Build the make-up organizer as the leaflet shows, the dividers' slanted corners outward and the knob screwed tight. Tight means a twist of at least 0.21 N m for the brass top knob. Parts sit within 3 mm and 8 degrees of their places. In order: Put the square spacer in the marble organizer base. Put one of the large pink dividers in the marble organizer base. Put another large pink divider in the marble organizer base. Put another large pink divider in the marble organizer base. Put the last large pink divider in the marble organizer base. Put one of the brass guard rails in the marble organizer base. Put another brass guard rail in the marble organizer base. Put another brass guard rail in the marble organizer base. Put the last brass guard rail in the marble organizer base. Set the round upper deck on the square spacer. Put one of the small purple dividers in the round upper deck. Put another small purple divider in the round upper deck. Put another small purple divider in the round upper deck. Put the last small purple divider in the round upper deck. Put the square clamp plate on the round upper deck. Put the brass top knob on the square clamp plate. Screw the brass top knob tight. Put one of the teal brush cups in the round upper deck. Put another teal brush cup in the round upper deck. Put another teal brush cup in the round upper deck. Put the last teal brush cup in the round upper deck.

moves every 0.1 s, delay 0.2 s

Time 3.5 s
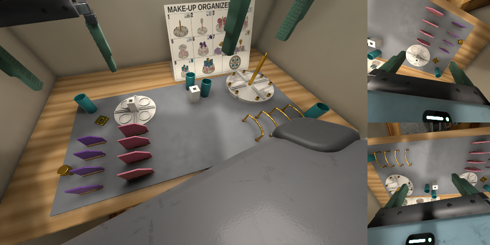C556 R530523306500600500409500458110e603474282 L453532296500600499410499457110e399512252 E475556

hold
B499499501
B497495505
B494489511
B492483516
B489478521
B487474525
B485471529
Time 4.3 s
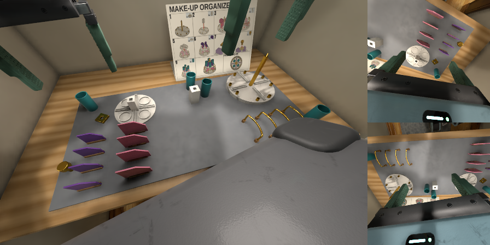C556 R530523306500600500409500458110e603474282 L453532296500600499409500457110e399512252 E475556

B483468532
B482466534
B482464535
B482463536
B482463536
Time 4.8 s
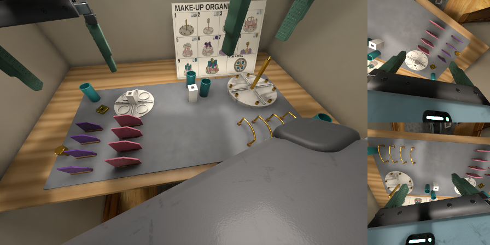C556 R530523306500600500409500458110e603474283 L452532296500600499409500457110e399512252 E475556

B482464536
B482466534
B484469531
B486472527
B488475524
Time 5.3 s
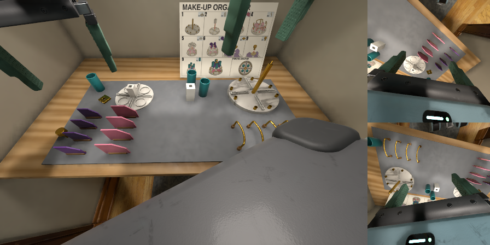C556 R530523306500600500409500458110e603474282 L452532296500600499409499457110e398512252 E475556

B490480519
B492485515
B495491509
B498496504
hold
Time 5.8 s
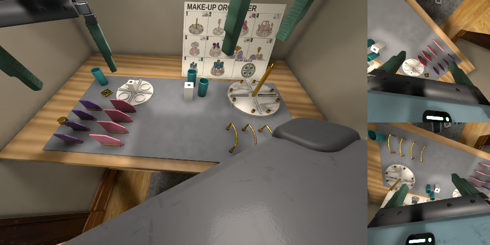C556 R530523306500600500409500458110e603474282 L452532296500600499409499457110e398512252 E475556

hold
hold
hold
hold
R500501500 L500501500
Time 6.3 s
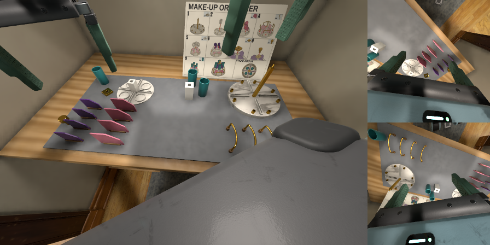C556 R530523306500600500409500458110e603474282 L452532296500600499409499457110e399512252 E475556

Re500496501 Le499498499
Re501492501 L500501500e498496499
Re501489502 Le497494498
R500502501e501487502 Le497494498
Re500485502 Le497492497
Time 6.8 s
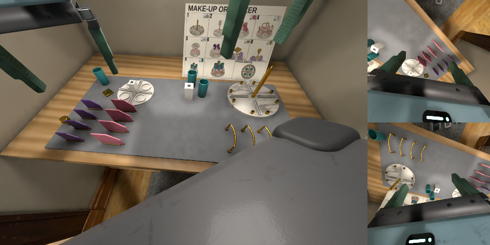C556 R530525307500600500409500458110e603475283 L452534296500600499409499458110e398513252 E475556

Re500484502 Le497491497
R500500500e500484503 Le497490497
Re500484502 Le498491497
R500500500e500485502 L500500500e498491497
R500500500e499487502 Le499492497
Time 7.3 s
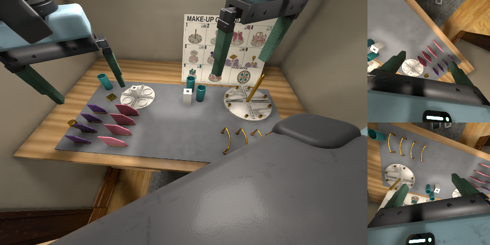C556 R529536309500600500409500458110e602477287 L451545299500600499410499457110e395518253 E475556

R500499500e500490501 L500499500
R500499499e500494500
R500499500
hold
hold
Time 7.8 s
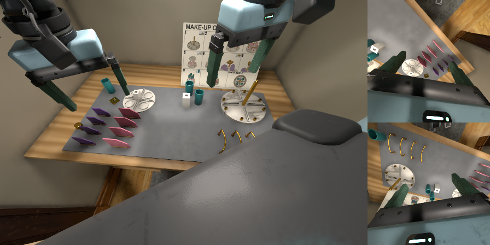C556 R527543312500600500409500458110e601478290 L450552301500600499409500458110e394522254 E475556

hold
hold
L489500489499500499460e488493488
Re500499500 L477502476497500498460e475485471
L463505458495500497460e464480453
L454508442492500496460e457494441
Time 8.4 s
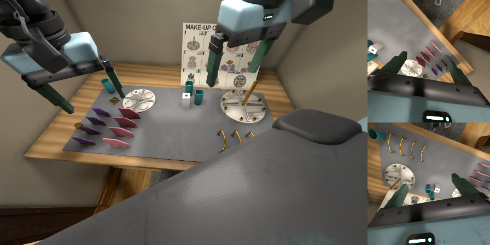C556 R527543312500600500409500458110e601479290 L447553298501600498410500457097e391522252 E475556

L452510429490500495460e456510433
L454515420488500495460e461520428
L463517416486500494460e470520426
L473520412484500493468
L490524411479501491500
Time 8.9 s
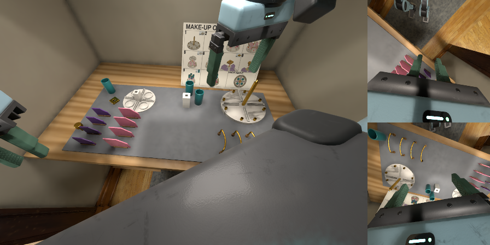C556 R528543312500600500409500458110e601478290 L424558263509598482410500457025e371521220 E475556

R500502501500501500460 L504532413473501489500
R497509509500509500460e496505510 L514549432472500488500e498527467
R492518518500518500460e491508518 L519568449474500488500e500530486
R487529529500529500464e485515528 L522575456479501490500e501532495
R483538538500538500500e480520535 L523574452483500492500e502532495
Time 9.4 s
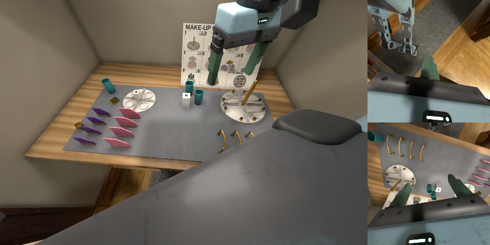C556 R526546314500600500406500466086e600479292 L423578222527579444410500457000e364535189 E475556

R481543542500544500500e476524537 L525569447487500494500e503530493
R479545544500547501500e476531538 L527565442490500496500e504530492
R479546545501547501500e476537537 L529560439494500497500e506529492
R480545545501546500500e475538533 L530557438496500498500e507529494
R481544544501545500500e477541529 L532555435497500498500
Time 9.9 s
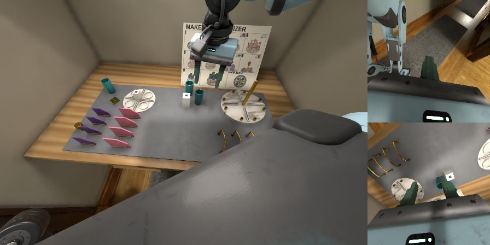C556 R517567335500600499408501540057e589491310 L437616193535556425409499458000e366552186 E475556

R482540541501542501500e478540524 L532552434497500498500
R485534534501535501500e480532517 L533552434
R488526526501527501500e481521511 L531556439500499500500
R492518518501519500500e487513506 L526568451
R495510511501511500500e493510504 L519578466
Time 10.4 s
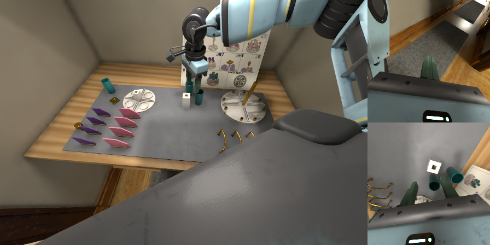C556 R508588355500600499460501592057e576511324 L454646157536550421409500458000e372571184 E475556

R497505505500505500500 L515581477503500501500
R499502502500502501500 L512577484
R500500500 L510572489503500502500
L510566492503500502500
L509561493503500502500
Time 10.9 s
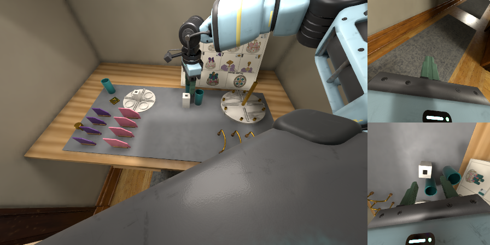C556 R506593360500600500475500597057e572516326 L464687141536552422409500458000e390598187 E475556

L507554495503500502500
L505547497503500502500
L504541499
L503533499502500501500
L502523500
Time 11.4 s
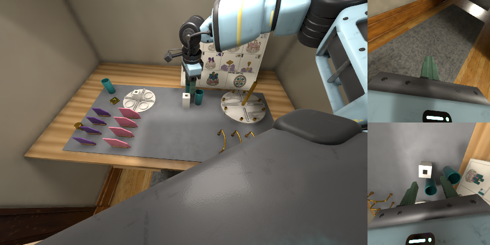C556 R506593360500600500474500597057e572516326 L469717138535556425409500458000e415614185 E475556

L500512500
hold
hold
hold
hold
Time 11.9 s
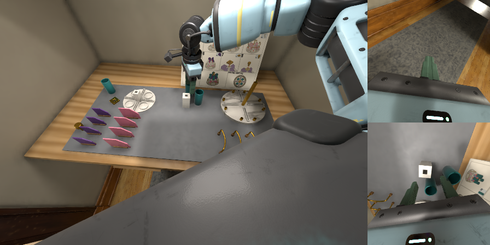C556 R506593360500600500474500597057e572516326 L470725138535557426410500457000e430619184 E475556

hold
B501502498
B502507494
B504512488
B506518483
B508523478
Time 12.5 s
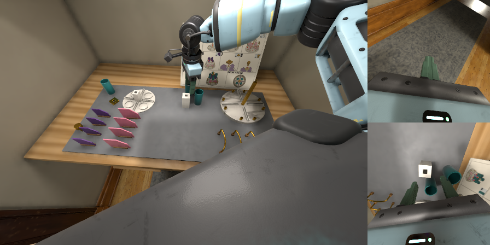C556 R506593360500600500474500597057e572516326 L470725138535557426409500457000e430619184 E475556

B510528474
B511531471
B512533468
B513535466
B513536466
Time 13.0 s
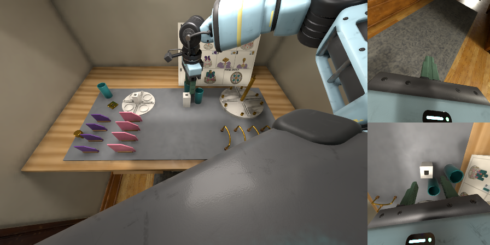C556 R506593360500600500474500597057e573516327 L470725138535557426409500458000e432619183 E475556

B513535466
B513534467
B512532469
B510529472
B509525475
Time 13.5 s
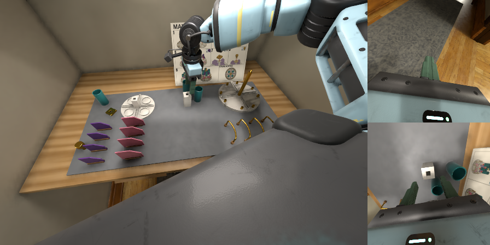C556 R506593360500600500474500597057e573516327 L470725138535557426410500457000e432619183 E475556

B507520480
B506515485
B504510491
hold
hold
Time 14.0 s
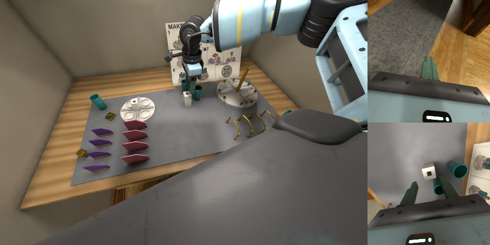C556 R506593360500600500474500597057e573516326 L470725138535557426410500457000e431619184 E475556

hold
hold
hold
R498505500498500509500
R497510501495500518500
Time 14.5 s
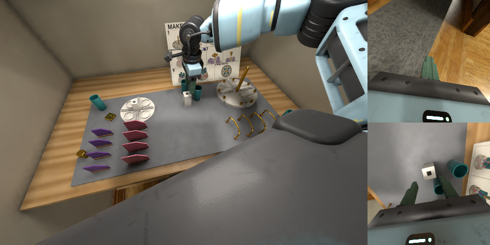C556 R506593360500600500474500597057e572516326 L470725138535557426409500457000e430619184 E475556

R498512502494500520500
R497510501495500518500
R497506500497500513500
R499503500499500508500
hold
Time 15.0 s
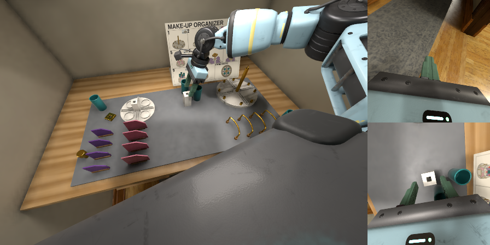C556 R505598360472596492475501597057e583523326 L470725138535557426409500457000e430619184 E475556

R500501500
hold
hold
hold
R500508500499500500500
R499515500
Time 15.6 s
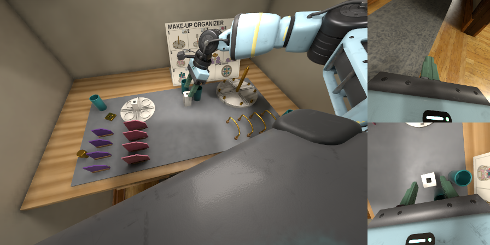C556 R504598360467594492474500597057e585525325 L470725138535557426409500457000e430619184 E475556

R499517500
R500513501
R500508500
R500502500
hold
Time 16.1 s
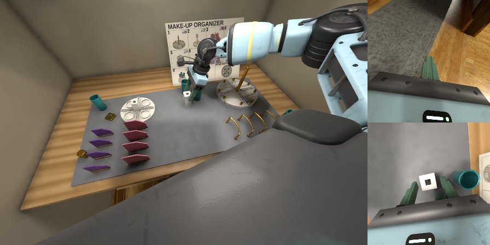C556 R504605360467594491474501597057e584528326 L470725138535557426409500458000e430619184 E475556

R500499500500500500460
R500500500500500500460
R500500500500500500460
R500500500500500500460
hold
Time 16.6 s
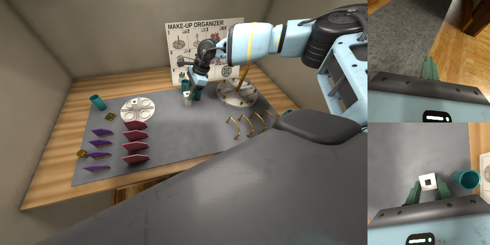C556 R504605360467594491474500597036e584528326 L470725138535557426409500457000e430619184 E475556

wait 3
R500485500e505498498
R500467500e506489497
R501450500e507479494
R505440500e508476493
R520443505500499500500
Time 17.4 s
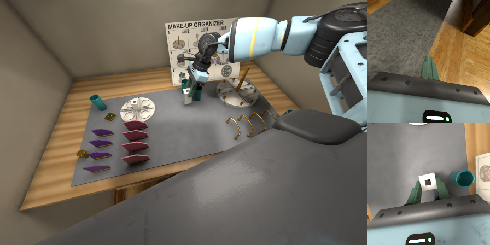C556 R504598360467594491474500597035e585526325 L470725138535557426409500458000e430619184 E475556

R537452511
R552466515
R560476517500499500500
R563482517e530506486
R563482518
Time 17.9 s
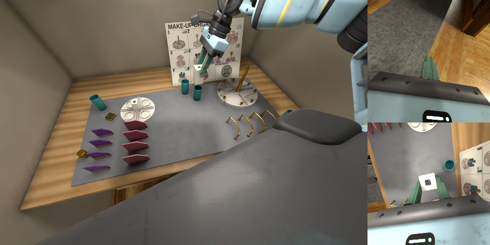C556 R518571364467594491474500597035e596517319 L470725138535557426409500457000e430619184 E475556

R564483518500499499500
R562483518
R560483517
R555486516500499499500
R544494513
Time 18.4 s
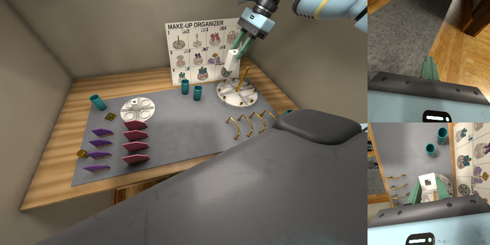C556 R553561374467594490472500596035e609519312 L470725138535557426409500458000e430619184 E475556

R530502509e501505501
R516507505
R506508502
R500505501
hold
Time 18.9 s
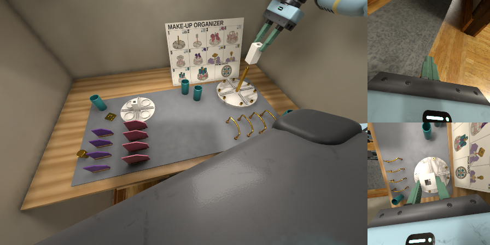C556 R573559379468594490471500596035e611520311 L470725138535557426409500458000e430619184 E475556

hold
R500500500
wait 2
R500501500
R500503500500500501500
R500505500
R501506500
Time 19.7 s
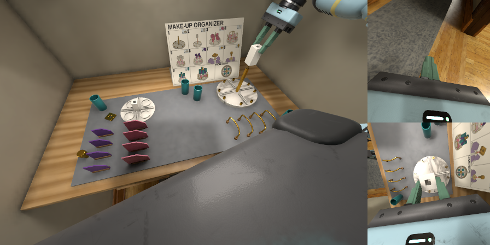C556 R573561380468594490471500596035e611520311 L470725138535557426409500457000e430619184 E475556

R500506500
R500505500
R500504500
R500505500
R500505500
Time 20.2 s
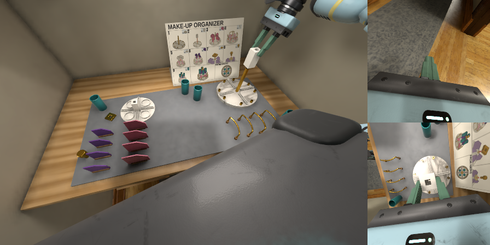C556 R573564380467594490471500596035e611521311 L470725138535557426409500457000e430619184 E475556

R500505500
R500505500
R500505500
R500505500
R500506500
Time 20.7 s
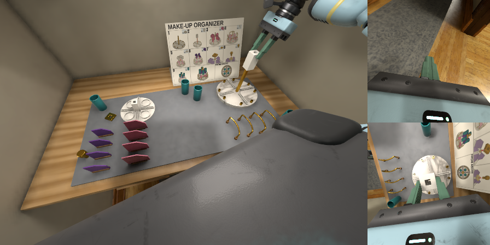C556 R573567380467594490471500596035e612522311 L470725138535557426409500457000e430619184 E475556

R501507500
hold
hold
R501512500
R501524500
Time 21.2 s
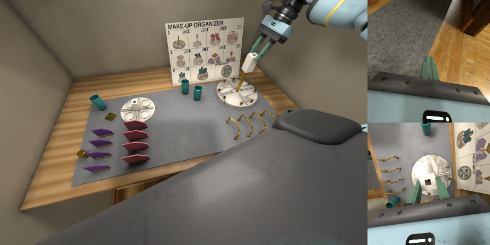C556 R573569379467594490471500596035e612523311 L470725138535557426409500457000e430619184 E475556

R501532501
R501534501
R501535500
R501536500
R501535500e499513502
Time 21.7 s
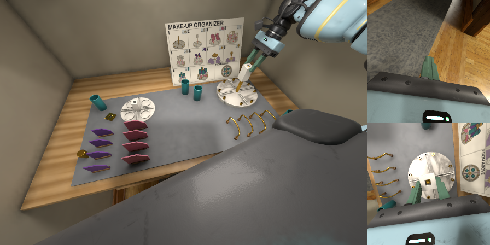C556 R573583379467594490471500596035e613527311 L470725138535557426409500457000e431619184 E475556

R501533501e499513501
R501525501
R501517500
R501512500
R501509500
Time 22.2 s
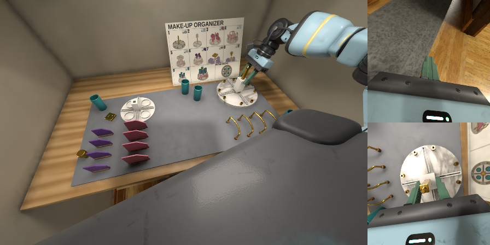C556 R573599379467594490471500596035e612532312 L470725138535557426409500458000e430619184 E475556

hold
hold
R500500500
hold
hold
hold
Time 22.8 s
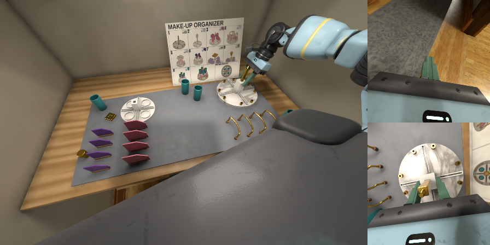C556 R573601379467594490471500596035e612533312 L470725138535557426409500457000e430619184 E475556

R500500500500500500512
hold
hold
hold
R500495500
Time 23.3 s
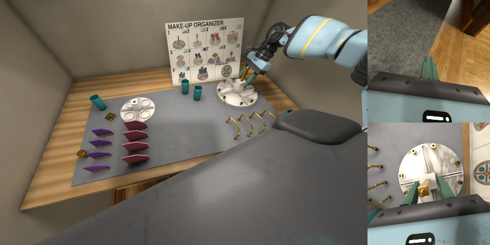C556 R573601379467594490471500596047e612533312 L470725138535557426409500457000e430619184 E475556

R501482501
R501465501
R501447500
R495441495500496499500
R482448484501486497500
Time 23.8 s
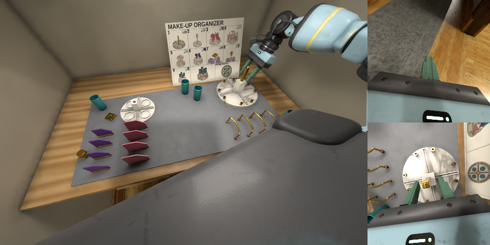C556 R573590380467594490471500596047e613530312 L470725138535557426409500457000e430619184 E475556

R467467474502475496482e495488502
R456493466503465494500e492494505
R450513461504460494500e489498508
R449518460505459495500e486498510
R449518461505459496500
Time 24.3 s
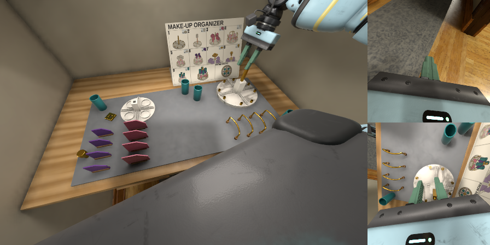C556 R558574367480596483435500576029e611523311 L470725138535557426409500457000e430619184 E475556

R448517461506459497500
R447519461506459498500
R447518463507459499500e469498516
R447517463507459501500e466500516
R448517464506460502500e463499515
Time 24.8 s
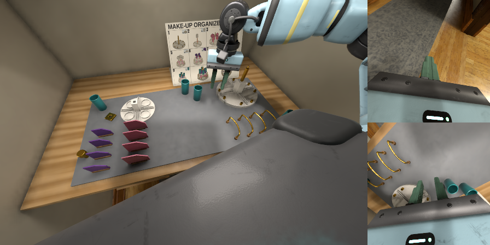C556 R530583346500599486400501508029e600520318 L470725138535557426409500457000e430619184 E475556

R451516466506463502500e462498513
R459513472505470502500e467500510
R468510478503476503500e473502507
R478506486502483502500e482501504
R487505492501490501500
